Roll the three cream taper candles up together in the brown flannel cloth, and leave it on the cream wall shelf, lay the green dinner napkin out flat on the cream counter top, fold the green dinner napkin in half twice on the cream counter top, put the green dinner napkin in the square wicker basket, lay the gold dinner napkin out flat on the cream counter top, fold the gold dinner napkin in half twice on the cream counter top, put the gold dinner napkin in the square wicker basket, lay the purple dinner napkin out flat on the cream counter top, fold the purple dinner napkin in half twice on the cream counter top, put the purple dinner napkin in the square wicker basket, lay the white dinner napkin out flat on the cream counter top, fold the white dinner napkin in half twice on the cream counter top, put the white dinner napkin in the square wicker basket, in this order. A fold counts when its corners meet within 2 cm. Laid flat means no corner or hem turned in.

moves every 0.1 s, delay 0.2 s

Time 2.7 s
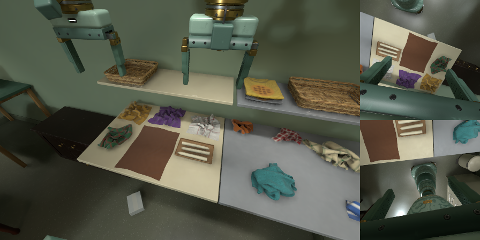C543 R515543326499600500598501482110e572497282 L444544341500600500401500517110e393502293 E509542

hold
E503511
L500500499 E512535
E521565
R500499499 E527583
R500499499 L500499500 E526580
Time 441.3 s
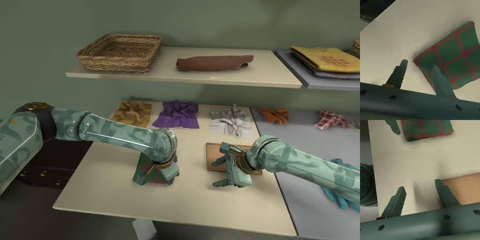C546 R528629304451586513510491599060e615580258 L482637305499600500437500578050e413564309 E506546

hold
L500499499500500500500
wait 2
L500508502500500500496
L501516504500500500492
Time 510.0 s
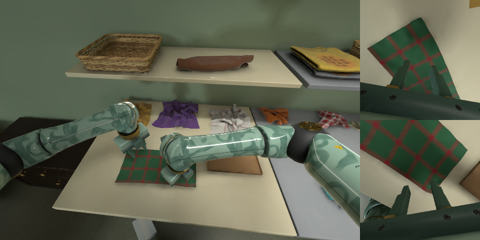C546 R496632306501599514574489567041e566570296 L454632330501600503574497567042e392579292 E506546

R480504500501518503500 L518504507500518500500
R480504499501518503500 L518504507500518500500e520509506
R480504499501518503500 L519505506499519501500
R481505500501518503500 L518506505499518500500
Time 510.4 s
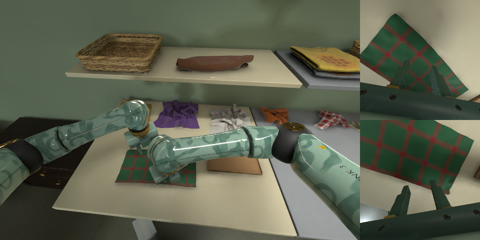C546 R488634306502599515589492544041e558571297 L462634333501600502589498545042e399581295 E506546

R482505500501517503500 L516505506500517500500
R483504499501516503500 L515504505500516500500
R486503499501515503500 L513503504500515500500
R489502500501513502500 L510503503501514500500
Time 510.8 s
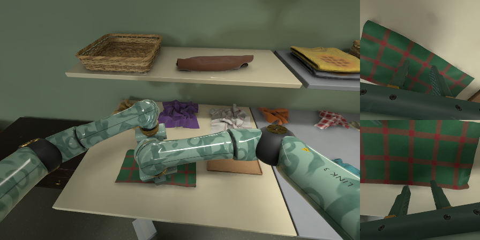C546 R479637306502599516598495519041e549572296 L469637336501600500598499519042e408584298 E506546

R492501500501511502500 L507502502501512500500
R495501499501508502500 L504501500500508500500
R498500500501505501500 L502500500500504500500
L501500500500502500500
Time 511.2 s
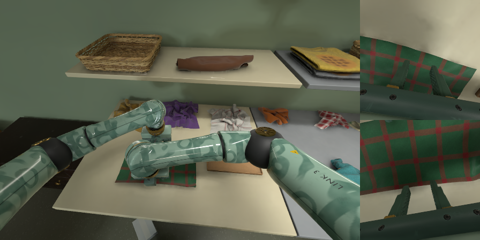C546 R474638306502599517600498498041e544573295 L474638337500600500600500498042e413585299 E506546

hold
hold
R500502499 L499501500
R500504500 L499504500
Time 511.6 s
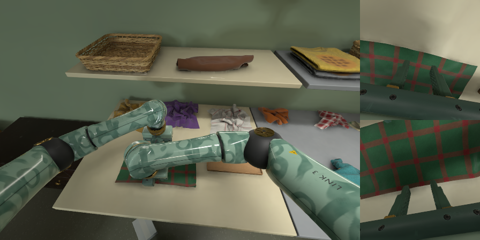C546 R474638306502598518600499494041e543573295 L474639338500600500600500494042e413585299 E506546

R500506500 L499507501
R500508500 L499510501
R500511501 L499511501
R500512501 L499512501
